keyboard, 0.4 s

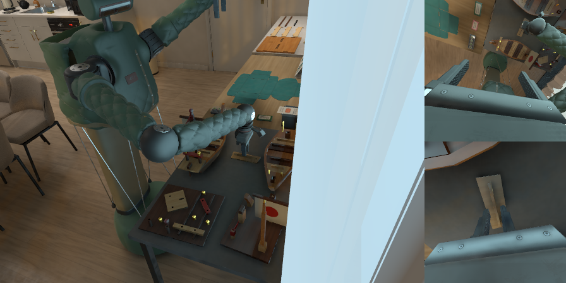R 91 864 1099, 0 100 0, -40 0 -92, 24. L 13 285 1346, 0 100 0, -26 0 -96, 110. Camera 907, -5 58 81, 100 8 0

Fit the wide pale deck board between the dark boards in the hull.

R> f18 s1
